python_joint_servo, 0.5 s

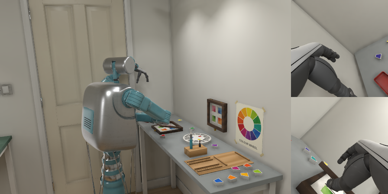R joints 67 -4 -104 99 -25 -103 96, 472 107 83, 70 5 -71, 71 6 70, 30, tips 15 16 125, 15 77 125, 6 43 75. L joints 107 60 -58 90 76 -96 26, 550 380 373, 0 0 -100, -100 0 0, 96, tips 15 12 123, 21 -106 124, 4 -106 125. Torso joints 258. Base. Camera -629 -1401 622, 55 81 -18, 82 -57 -5
right.servo_j([1.166, -0.062, -1.817, 1.732, -0.429, -1.796, 1.684])
right.gripper.move(0.030)
right.move_thumb(0.015, 0.016, 0.125)
right.move_index(0.015, 0.077, 0.125)
right.move_middle(0.006, 0.043, 0.075)
left.servo_j([1.865, 1.046, -1.005, 1.575, 1.319, -1.673, 0.445])
left.gripper.move(0.096)
left.move_thumb(0.015, 0.012, 0.123)
left.move_index(0.021, -0.106, 0.124)
left.move_middle(0.004, -0.106, 0.125)
torso.move(0.258)
base.move(0.000, 0.000, 0.000)

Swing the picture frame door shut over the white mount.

right.servo_j([1.046, -0.058, -1.803, 1.662, -0.555, -1.738, 1.675])
right.gripper.move(0.029)
right.move_thumb(0.016, 0.017, 0.125)
right.move_index(0.014, 0.077, 0.125)
right.move_middle(0.006, 0.043, 0.074)
left.servo_j([1.866, 1.046, -1.005, 1.576, 1.319, -1.674, 0.445])
